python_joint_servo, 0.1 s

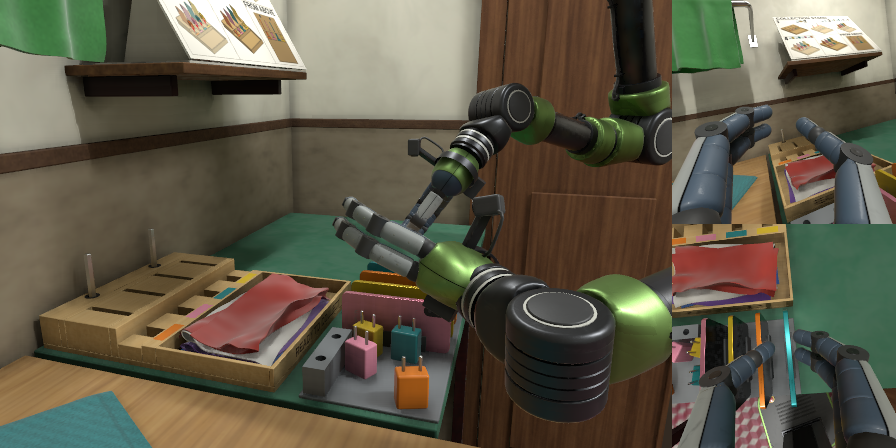R joints -29 -27 132 12 -56 120, 398 -86 133, 53 -15 -84, -27 -96 0, 20, tips 0 -19 146, 12 18 147, -12 18 147. L joints 28 -14 96 94 -100 -32, 473 180 220, 79 -50 34, -43 -86 -27, 26, tips 0 22 146, 12 -21 146, -12 -21 147. Torso joints 678. Base. Camera 467 710 350, 6 -97 -25, -100 -6 -1
right.servo_j([-0.501, -0.464, 2.297, 0.202, -0.978, 2.093])
right.gripper.move(0.020)
right.move_thumb(0.000, -0.019, 0.146)
right.move_index(0.012, 0.018, 0.147)
right.move_middle(-0.012, 0.018, 0.147)
left.servo_j([0.495, -0.246, 1.679, 1.640, -1.738, -0.566])
left.gripper.move(0.026)
left.move_thumb(0.000, 0.022, 0.146)
left.move_index(0.012, -0.021, 0.146)
left.move_middle(-0.012, -0.021, 0.147)
torso.move(0.678)
base.move(0.000, 0.000, 0.000)

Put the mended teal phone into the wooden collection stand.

right.servo_j([-0.497, -0.467, 2.275, 0.209, -0.954, 2.082])
right.move_middle(-0.012, 0.019, 0.147)
left.gripper.move(0.027)
left.move_index(0.012, -0.021, 0.147)
